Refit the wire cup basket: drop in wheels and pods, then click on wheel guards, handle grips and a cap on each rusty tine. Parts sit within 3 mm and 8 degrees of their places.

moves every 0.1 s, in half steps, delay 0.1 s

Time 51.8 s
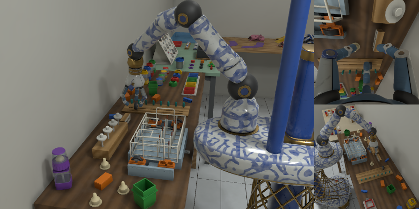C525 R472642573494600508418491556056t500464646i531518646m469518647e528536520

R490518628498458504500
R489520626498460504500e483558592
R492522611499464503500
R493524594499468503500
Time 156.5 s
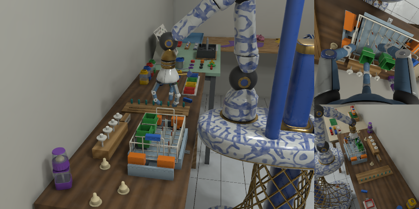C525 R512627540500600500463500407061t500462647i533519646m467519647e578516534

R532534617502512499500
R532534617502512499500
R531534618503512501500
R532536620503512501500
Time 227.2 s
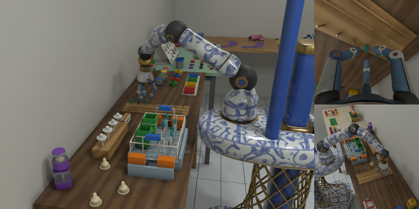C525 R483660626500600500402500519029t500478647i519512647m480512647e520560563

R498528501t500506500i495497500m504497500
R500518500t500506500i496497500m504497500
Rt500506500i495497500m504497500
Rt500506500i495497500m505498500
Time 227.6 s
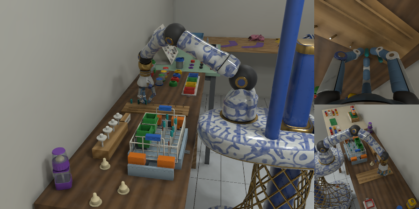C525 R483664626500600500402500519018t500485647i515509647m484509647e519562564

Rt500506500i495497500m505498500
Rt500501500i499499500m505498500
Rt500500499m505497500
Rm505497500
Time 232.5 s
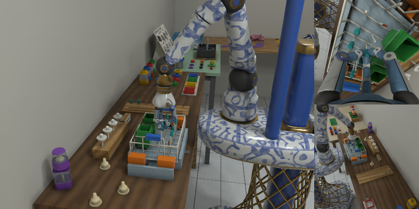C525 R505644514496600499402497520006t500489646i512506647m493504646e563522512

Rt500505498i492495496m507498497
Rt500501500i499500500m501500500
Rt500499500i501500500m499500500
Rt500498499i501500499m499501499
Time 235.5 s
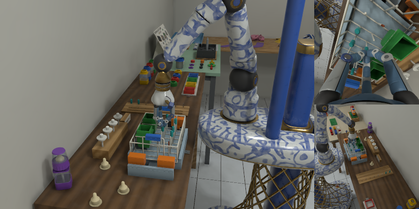C525 R505641514500600499402500519000t500494647i506504646m494504647e563522512

R500500500t500505498i494496497m507496496
R500474500499500498500t500495499i503501499m498501498
R498434501t500484500i513506500m488507499
R499406510t500481500i515508501m484508500
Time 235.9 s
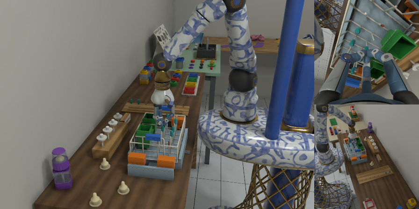C525 R505637514501600499402501519002t500491646i508505646m492505646e567520517

R489408541500502500500i513507501m487507501
R476428576502504499500
R469472603502506499500m497502500
R466512614502508499500i501501500e452512477
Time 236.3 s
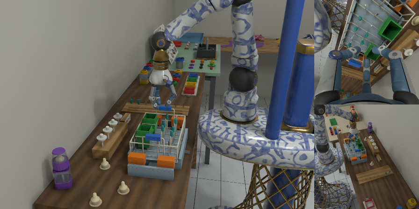C525 R503621523500600499402500521034t500474647i521512647m479512647e573518525

R463532620502508499500e429520469
R464538622503508501500e417528480
R465540624501508502500e410534496
R465540624501508502500
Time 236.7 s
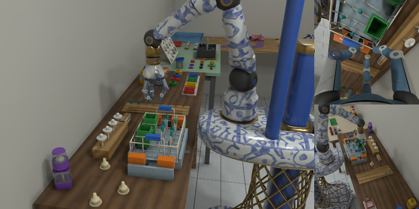C525 R495626548501600499404501526036t500474647i522513647m478513647e559522521

R463540625503508501500
R464540622503508501500
R464540622501508502500
R464540622501508502500
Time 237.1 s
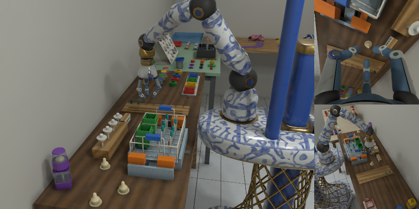C525 R487635578501600499406502533036t500474647i522513647m477513647e535534531

R465540621501508502500
R465540621502508503500
R464540622502508503500e449574580
R465540621501508502500e455582583
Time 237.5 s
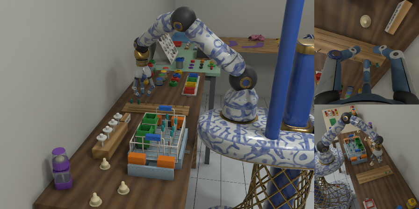C525 R480643600501600499407502538036t500474647i522513647m477513647e524545543

R469540607501508502500
R474540591502506503500
R482540561502504503500
R489538529
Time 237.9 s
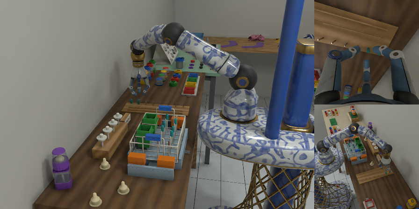C525 R474653625501600499410502543036t500474647i522513647m477513647e517565564

R496524509
hold
R501500502
hold
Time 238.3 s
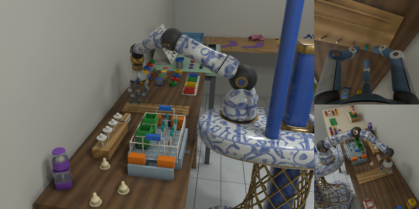C525 R473657628500600499410500543036t500474647i522513647m477513647e516567565

hold
hold
R500514500502502499500t500506500i496497500m504497500
R500530500
R498534501t500506500i495497500m505497500
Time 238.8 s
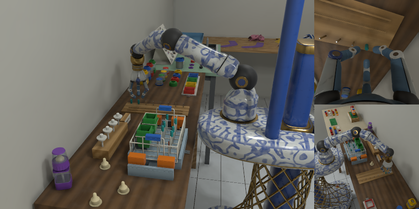C525 R473659628501600500410500544031t500477647i521512647m479512647e516569565

R500528500t500506500i495498500m505498500
R500518500t500506500i495498500m505498500
Rt500506500i495497500m505497500
Rt500506500i495497500m505497500
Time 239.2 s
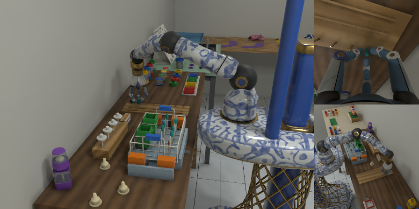C525 R472664628501600500410501544018t500485647i515509647m485509647e515571566

Rt500506500i495497500m505497500
Rt500500499i497498500m505497500
Ri500499499m505497500
Ri500499499m505497500
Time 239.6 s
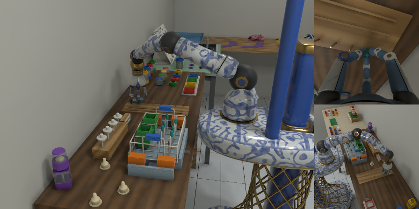C525 R472664628501600500410500544010t500487647i512508648m490506647e515571566

Rm506497499
Rt500505498i493496497m505497497
Rt500509496i487493493m508495493
Rt500511495i485492492m510494492
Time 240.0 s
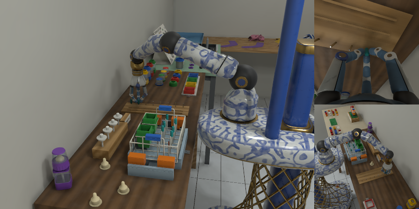C525 R472664628501600500410500544007t500487646i512507647m494504647e515571566

Ri487492493
R500496500i489490493m510496495
R500478500
R501454497i489489492m510496494
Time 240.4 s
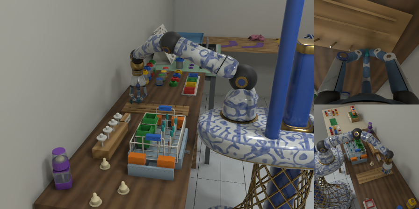C525 R472664628501600500410500544005t500488646i510508646m494502645e515571566

R502428492t500510495
R504410482i489488492m511496493e512454472
R510408453t500511495i488488492
R517420421
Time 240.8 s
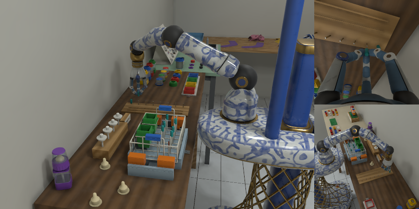C525 R473647625500600500410500544004t500488646i510507646m494502645e518559559

R525446394
R528474380
R529488373
R528490376e541450414
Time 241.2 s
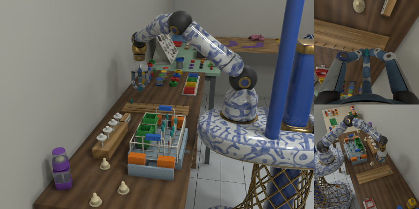C525 R478637602499600501410499544004t500488646i510507647m495502645e527542540

R530492375t500511494i488487491m510497494
R531492372
R529492373
R530490375
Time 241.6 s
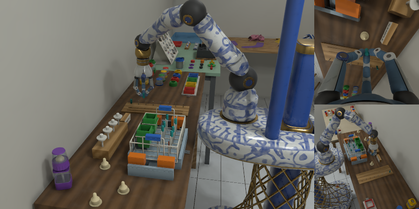C525 R484635574499600501410499544004t500488646i511507647m495503645e539532524

R530490375i488487491m509497495e560470448
R529492373
R528492376
R530490375
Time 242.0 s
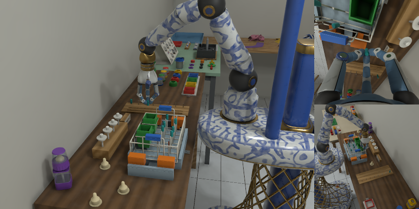C525 R490633550500600501410499544004t500488646i511507647m495503645e549527516

R531490377
R530492375499500498500i488486491m508498496
R527492377e542496474
R528494378e536500470
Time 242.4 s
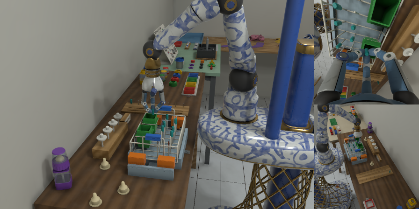C525 R496631523500600501410499544005t500488646i511506647m495503645e562523511

R527506390
R523518411
R513530446
R503536477
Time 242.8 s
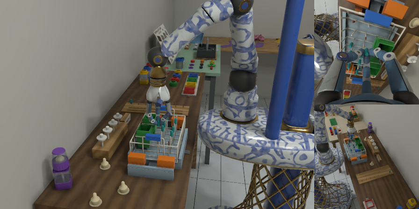C525 R501633498500600501410500544005t500488646i511506647m495503645e567524502

R500524496
R500508500
Rt501511494m507498497
hold
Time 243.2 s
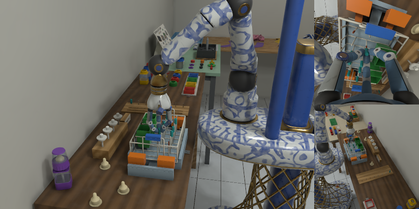C525 R502638496500600500410500544005t500488646i511506647m495503645e566525501

Rt501510495i489488492m505499498
Rt501508496i491490494m503500499
Rt501508496
Rt501509495
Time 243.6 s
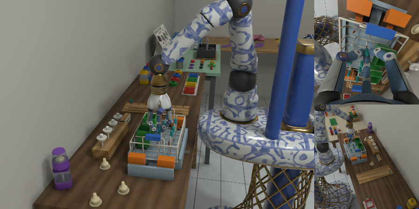C525 R502638496500600500410500544005t500488646i511506647m494503646e566525501

Rt501509495i489489492
R500504504494500501500
R501508506489500504500
R501512506490500506500t501509496i491489493
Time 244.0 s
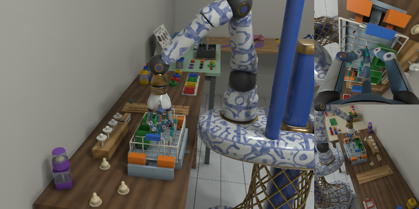C525 R502638497499600497410501544005t500488646i511507647m494504646e565524503

R501516502495500503500
R501522502
R501524502i489489492
R501516502
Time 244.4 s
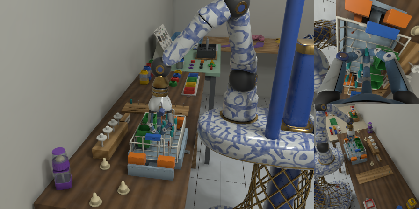C525 R502642497498600494410501544006t500488646i511507647m494504646e564525503

hold
R500500500t501509495i490489493
hold
Rt501507497i492492495m502500499
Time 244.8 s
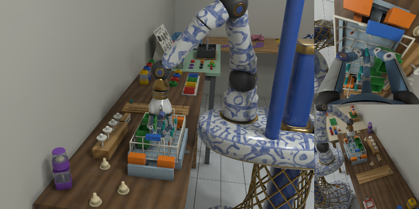C525 R502644497498600494410501544005t500488646i511507647m494504646e563526502

Rt500502499i497497498m501500499
Rt500499500i501500500m499500500
Rt500499500i501500500m499501500
Rt500498500i501500500m498501500
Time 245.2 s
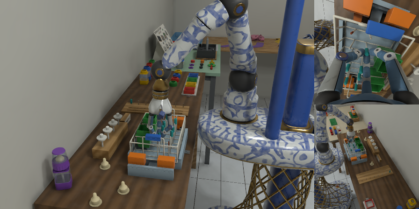C525 R502644497498600494410501544007t500487646i512508647m493504646e563526502

Rt500498500i502501500m498502500
Rt500494499i505502499m494504500
Rt500495500m491505500
Rt500497500
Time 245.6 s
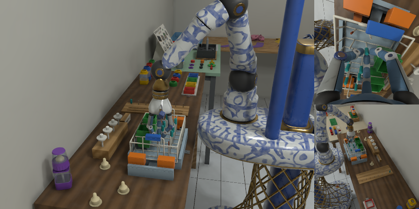C525 R502644497498600494410501544014t500483646i514509647m491506646e563526502

hold
hold
hold
R500484496505500497500t500504500i496498500m504498500
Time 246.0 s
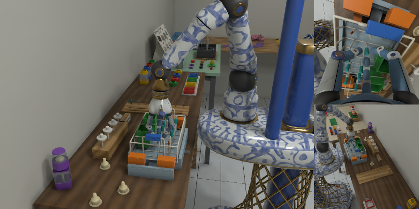C525 R502644497498600494410501544023t500480646i517510646m483510646e563526502

R498470492513500495500m504498500
R499476494t500504500i496498500m504498500
R499492498503500498500t500504500i496498500m504498500
Rt500504500i496498500m504498500
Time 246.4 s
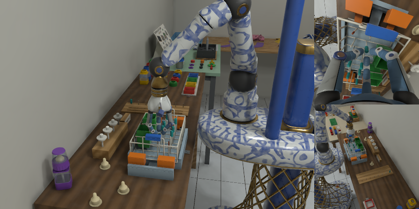C525 R502640496500600500410500544015t500484646i513508646m487508646e565526500

Rt500504500i496498500m504497500
Rt500504500i496497500m504497500
Rt500504500i496497500m504497500
Rt500504500i496497500m504498500
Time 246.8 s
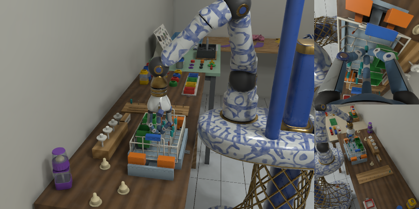C525 R502640497500600500410500544004t500490646i509505647m492505647e565526500

R500502500t500504500i496497500m504498500
R500508500t500505500i496498500
R501516502t500504498i494497497m506497497
R501520502t500505497i493496496m507496496
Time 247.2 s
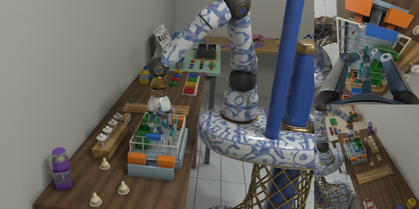C525 R502641496500600500410500544000t500492647i507504648m493504648e564526500

R501522502t500506496i491495494m510494494
R501522502
hold
Rt500506498
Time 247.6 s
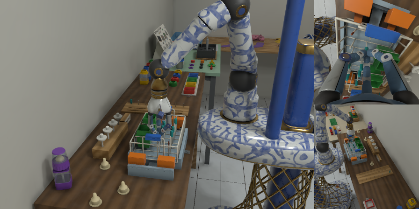C525 R502642496500600499410500544000t500493646i506505647m495504647e563526499

hold
R501514502m508494495
R501494502t500500499i497497497m502498497
R499468503500500500500t500489500i508504499m491504499e519490510
R498430504t500482500i515508500m483508500
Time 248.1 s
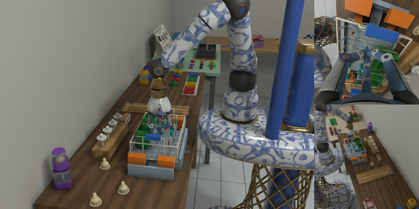C525 R502640496500600500410500544000t500492646i506504646m494504646e564526500

R497402511500502500500t500484501i515509501m484509501
R486410547500508500500
R472432585500514500500
R466474609502518499500i502501500
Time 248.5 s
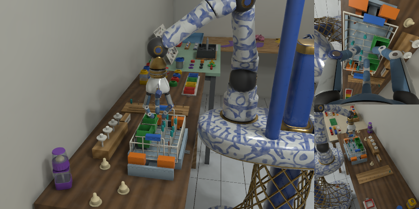C525 R500622503500600499412500548034t500475647i521513646m478513647e571521509

R464512622502520499500
R460530624502522499500
R461534626500522500500e429526488
R461534626501522502500
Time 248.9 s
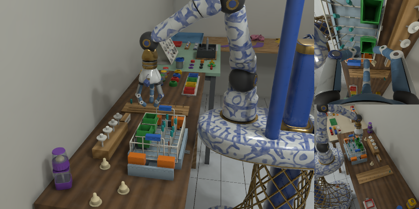C525 R492624530501600499420501561036t500474647i522513646m477513647e563522512

R461534626503522501500
R463534625503520501500
R461536626501520502500
R461534626501522502500
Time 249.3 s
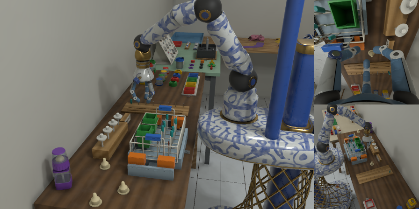C525 R483633560501600499432501574036t500474647i522513646m477513647e540532517

R461534626501522502500e420556553
R462534623501520502500e425560559
R463534625503520501500
R462534623503522501500
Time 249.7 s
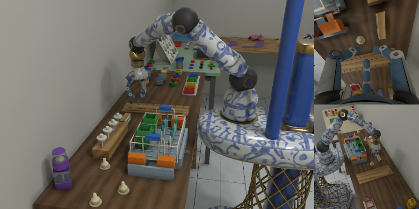C525 R476639584501600499443502582036t500474647i522513646m477513647e526542527

R460534624502522503500
R461534626502520503500
R462534623501520502500
R462534611501520502500
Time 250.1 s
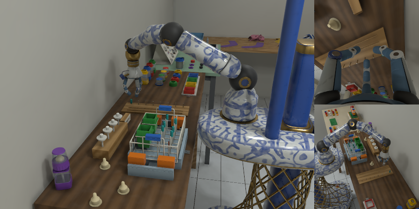C525 R467648615501600499459501591036t500474647i522513646m477513647e514563553

R467536592502516503500
R480538562502510503500
R488536532502506503500
R493522511
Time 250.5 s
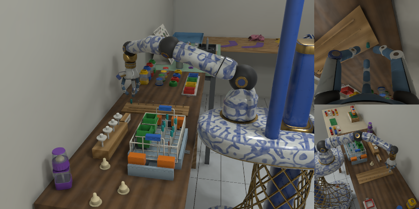C525 R463656630501600499467501594036t500474647i522513646m477513647e514578568

hold
hold
hold
hold
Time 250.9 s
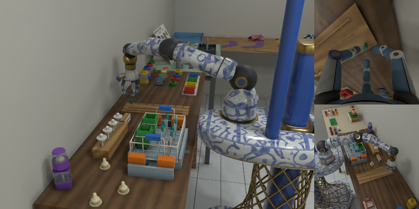C525 R463657630500600500467500594036t500474647i522513646m477513647e514579568

hold
R498514497t500503500i498499500m503498500
R497528495t500505500i496497500m505497500
R500534496t500505500
R501530497t500505500i496497500m505497500
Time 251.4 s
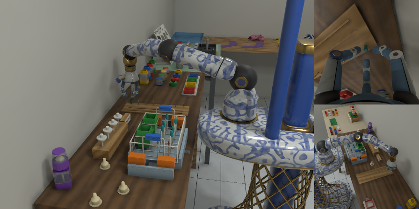C525 R462661629500600500467500594029t500478647i520512646m480511647e513580568

R499518498t500505500i496498500m505497500
Rt500505500i496498500m505497500e495510496
Rt500505500i496498500m505497500
Rt500505500i496498500m505497500
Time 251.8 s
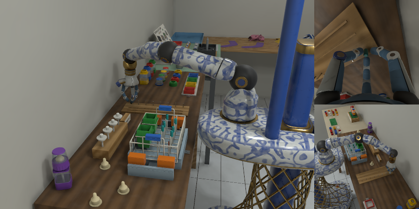C525 R462664629500600500467500594019t500483647i516509647m485509647e512582568

Rt500505500i496498500m505497500
Rt500500499i496497500m505497500
Ri496497500m501499499
Ri498499500
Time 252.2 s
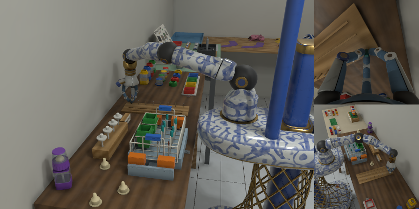C525 R462664629500600500467500594010t500486647i512507647m490506648e512582568

Rt500506498i495498497m506496496
Rt500510497i491495494m512493494
Ri491495494
hold
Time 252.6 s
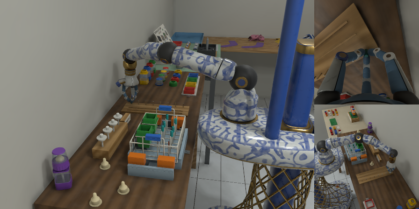C525 R462664629500600500467500594007t500487646i510506646m491505646e512582568

R500496500
R500476500t500509496
R499452498i492495496
R502428487
